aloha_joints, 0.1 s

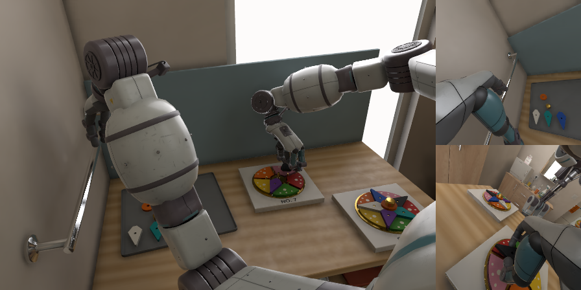R joints 87 56 -102 73 113 -100 -145, 573 -478 66, -4 1 -100, -94 35 4, 16, tips 24 32 133, 26 82 135, 9 54 87. L joints 54 -10 -6 106 -10 -115 3, 723 70 361, 0 0 -100, -100 0 0, 119, tips 21 14 152, 30 -130 154, 6 -130 154. Torso joints 561. Base. Camera 104 377 723, 60 -63 -50, -74 -67 -5
[0.943, -0.181, -0.108, 1.848, -0.180, -2.008, 0.058, 1.00, 0.021, 0.014, 0.152, 0.030, -0.130, 0.154, 0.006, -0.130, 0.154, 1.522, 0.983, -1.775, 1.278, 1.977, -1.750, -2.525, 0.13, 0.024, 0.032, 0.133, 0.026, 0.082, 0.135, 0.009, 0.054, 0.087, 0.561, 0.000, 0.000, 0.000]

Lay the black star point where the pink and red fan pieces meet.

[0.943, -0.181, -0.108, 1.847, -0.180, -2.008, 0.058, 1.00, 0.021, 0.013, 0.152, 0.030, -0.130, 0.154, 0.006, -0.130, 0.154, 1.502, 0.978, -1.768, 1.260, 1.981, -1.723, -2.511, 0.12, 0.024, 0.032, 0.133, 0.026, 0.080, 0.135, 0.009, 0.054, 0.088, 0.561, 0.000, 0.000, 0.000]
